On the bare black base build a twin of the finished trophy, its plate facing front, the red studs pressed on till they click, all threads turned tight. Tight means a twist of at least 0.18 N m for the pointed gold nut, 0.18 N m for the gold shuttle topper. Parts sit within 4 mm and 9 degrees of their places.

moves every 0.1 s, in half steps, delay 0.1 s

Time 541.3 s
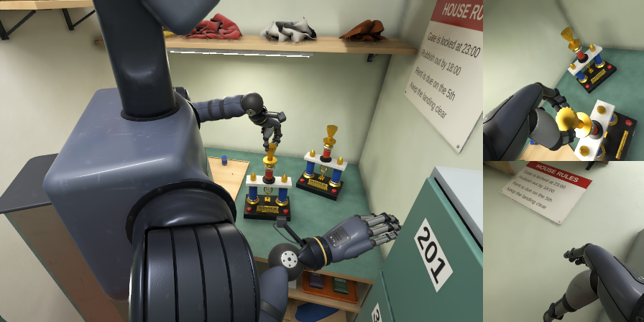C533 R573615346581553523552415514096t515488623i521606624m504606625r487607622l472604602e482635265 L526619459500600500437500422036t515480624i524429626m506428625r490460560l479460554e434590462

L500500500500512500500t502478495i499512497m500509497l500500498
L500500500500526500500t502480496i499510498m500508498r500499498l500499498
L498498499500534500500t501482496i499509498m500507498
L500498500500534500500t501484497m500506498r500499498l500499499
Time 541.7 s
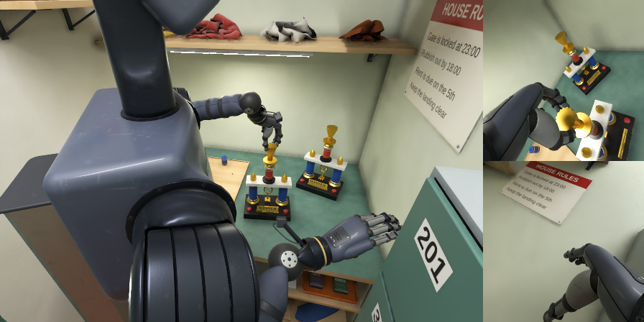C533 R573615346581553523551415514096t515488623i521606624m504606625r487607622l472604602e482635265 L526618459500600500425500433037t516480624i524428626m506428625r490459558l479459552e430588461

L500500500500522500500t500485497i499509498r499499499l500499499
Lr499499499
Lr500499499
Lt499483496r500498499
L500498500500502500500
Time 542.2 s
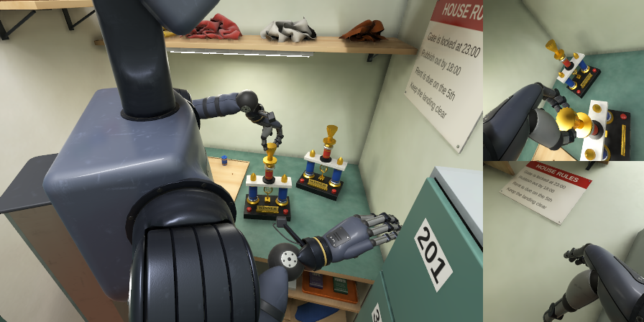C533 R573615346581553523551415514096t515488623i521606624m504606625r487607622l472604602e482635265 L526619459500600500419500441037t516480624i524429626m506428625r490458556l478458551e428588460

L500500500500514500500
L500500500500526500500t500482496i499510498m501507498
L500498500500534500500t500481496
L500498500500534500500t500480496i498511498m500508498
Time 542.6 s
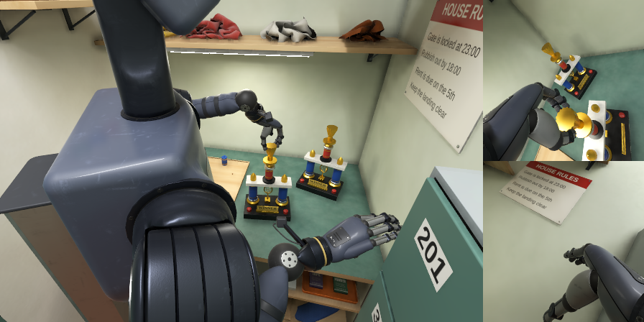C533 R573615346581553523551415514096t515488623i521606624m504606625r487607622l472604602e482635265 L526619459500600500412500452037t516480624i524429626m506428625r490457556l478458551e426587460

L500498500500522500500
Lt500481496
Lt499482496i499510498m500507498
Lt499483496
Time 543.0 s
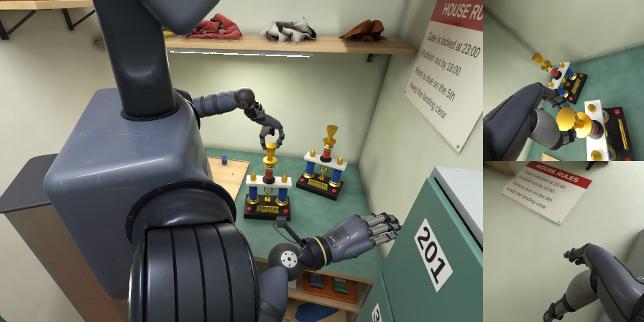C533 R573615346581553523552415514096t515488623i521606624m504606625r487607622l472604602e482635265 L526618459500600500407500464037t516480624i524429626m506428625r490457556l478458551e425587459

Lt499484497i499509498m500506498
hold
L500500500500508500500t499485497
L500500500500520500500i499508498m500505498
L500500500500530500500
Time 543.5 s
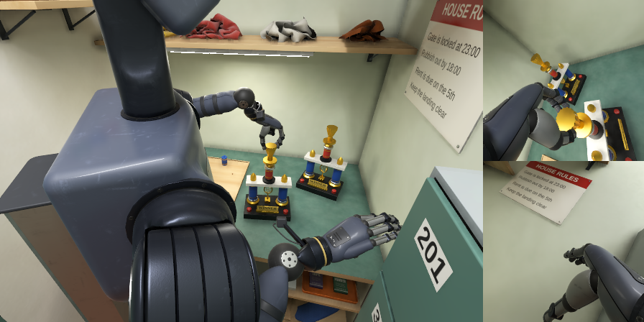C533 R573615346581553523551415514096t515488623i521606624m504606625r487607622l472604602e482635265 L526619459500600500405500470037t516480625i524429626m506428625r490457556l478458551e424587459

L500500500500534500500
L500498500500530500500t499482496i499510498m500507498
Lt499481496
Lt499480496i499511498m500508498
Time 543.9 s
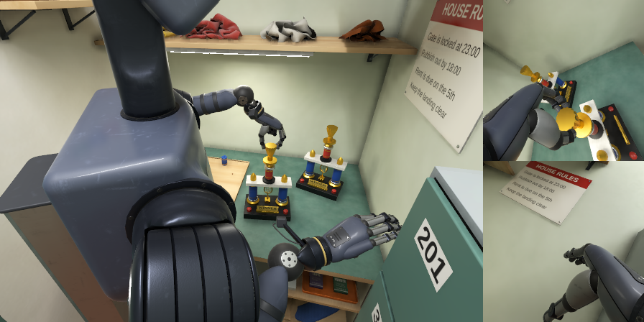C533 R573615346581553523552415514096t515488623i521606624m504606625r487607622l472604602e482635265 L526619459500600500401500489037t516480625i524429626m506428625r490457556l478458551e424586459

hold
Lt498481496m500507498
L500500500500508500500t498483496i499510498
L500500500500522500500t498484496i499509498m500506498
L500500500500532500500t498485497
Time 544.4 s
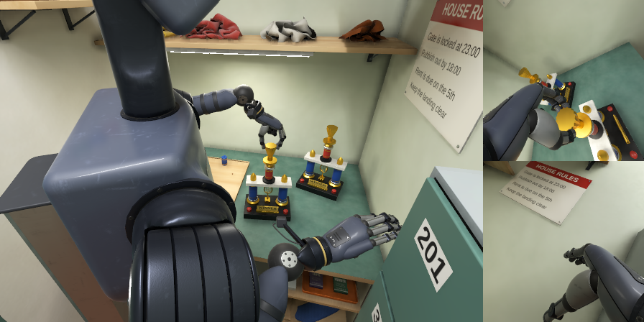C533 R573615346581553523551415514096t515488623i521606624m504606625r487607622l472604602e482635265 L526619459500600500400500496037t515480624i524429626m506428625r490457556l478458551e424586459

L500500500500534500500i499508498
L500498500500528500500t499484496i499509498e505484509
Lt499483496
L500498500500504500500t499482496m500507498
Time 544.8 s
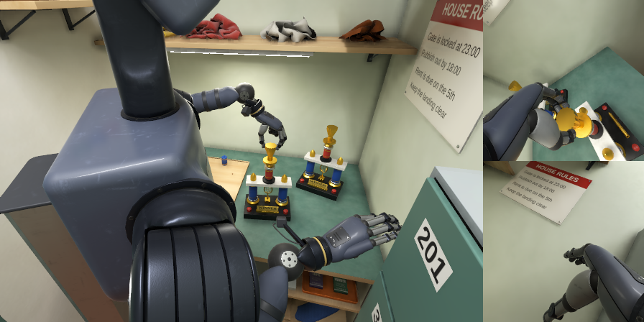C533 R573615346581553523552416514096t515488623i521606624m504606625r487607622l472604602e482635265 L526619459500600500401500515037t515480624i524429626m506428625r490457556l478458551e424583461

Lt499481496i498510498
Lt499480496
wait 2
L499498502t499481496
Lt498482496i499510498
Lt498483496
Lt498484496m500507498
hold
L499498502500502500500i499509498m501506498
L499498502500514500500
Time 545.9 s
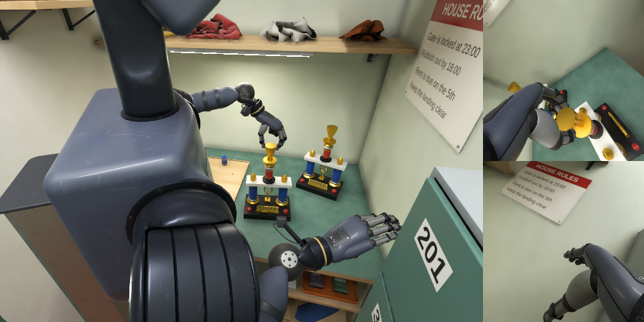C533 R573615346581553523552416514096t515488623i521606624m504606625r487607622l472604602e482635265 L526619459500600500401500515037t515480624i524428626m506428625r490457556l478458551e424583461

L500498500500528500500t498483496i499510498m500507498
L500498500500534500500
L499498502500534500500
L500498500500522500500
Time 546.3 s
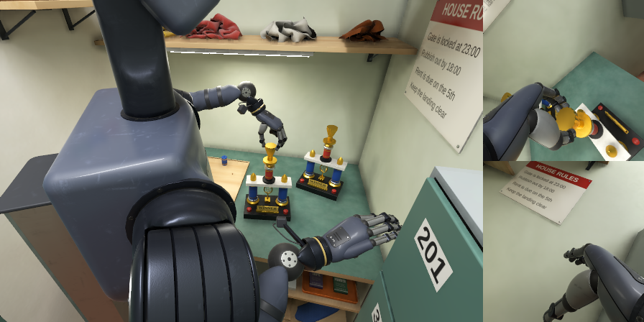C533 R573615346581553523551415514096t515488623i521606624m504606625r487607622l472604602e482635265 L526619459500600500407500537037t516480624i524428626m506427625r490457556l478458551e426581462

L500498500500510500500
hold
hold
L500498500500516500500
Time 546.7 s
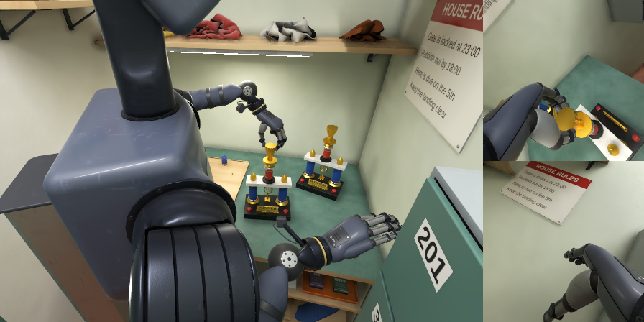C533 R573615346581553523552416514096t515488623i521606624m504606625r487607622l472604602e482635265 L526619459501600500408501540037t516480624i524428626m506428625r490457556l478458551e427581463

L500498500500530500500
L500498500500534500500
L500498500499534502500t496482496i499511497e520466518
L500498500499522502500
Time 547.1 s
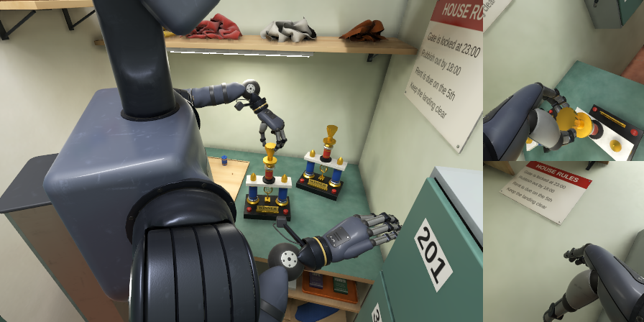C533 R573615346581553523551415514096t515488623i521606624m504606625r487607622l472604602e482635265 L526619459500600500420500560037t516480624i524428626m506428625r490457556l478458551e431576466

hold
hold
L500498500501516498500t496481496m500508498
L500498500500530500500i499512498
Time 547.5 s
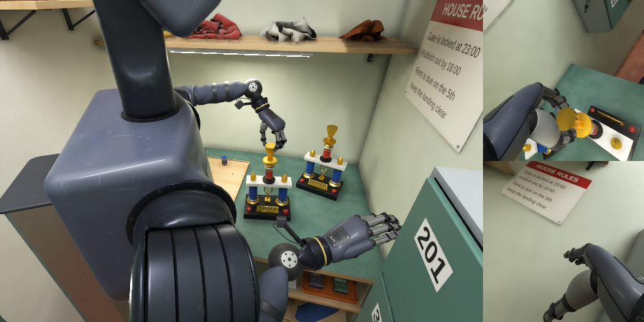C533 R573615346581553523551415514096t515488623i521606624m504606625r487607622l472604602e482636265 L526619459500600500425500566037t516480624i524428625m506428625r490457556l478458551e432574467

L500498500500536500500
L500498500500534500500
L500498500500522500500t494482496i499511498m501507498
Lt493484496i499510498m501506498
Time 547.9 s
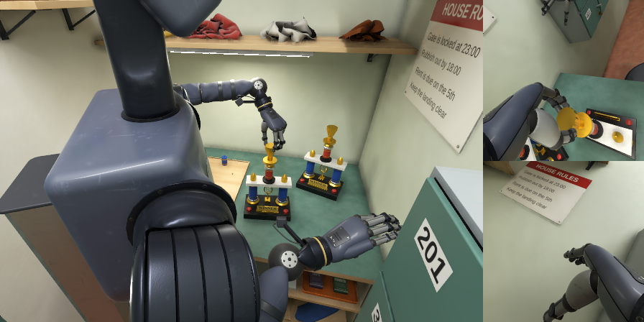C533 R573615346581553523552416514096t515488623i521606624m504606625r487607622l472604602e482636265 L526618459500600500440500580037t517480625i524428626m506428625r490457556l478458551e437574468

Lt492485496m501505498
Lt493487497i499509498
L500498500500504500500m500505499
L500498500500516500500
L498498499500528500500t493486497
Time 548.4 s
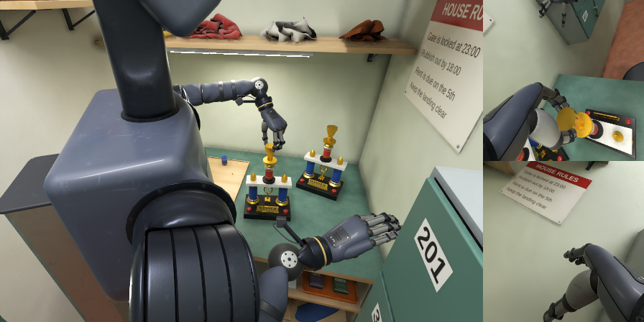C533 R573615346581553523551415514096t515488623i521606624m504606625r487607622l472604602e482636265 L526618459500600500442500581037t517480625i524428626m506428625r490457556l478458551e438575468

L498498499500534500500
L500498500500532500500
L498498499502520501500
hold
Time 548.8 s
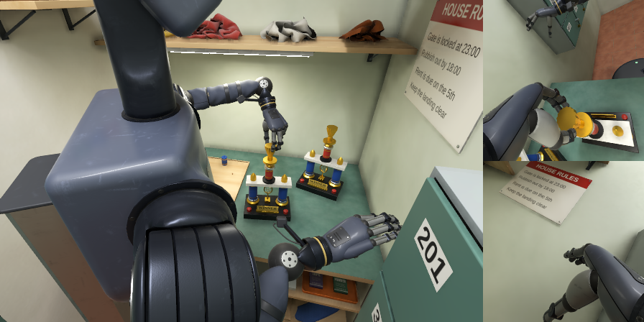C533 R574615346581554523552416514096t515488623i521606624m504606625r487607622l472604602e482636265 L526618459500600500461500592037t516480625i524427626m506428626r490457556l478458551e444580468

L498498499500504500500
hold
hold
hold
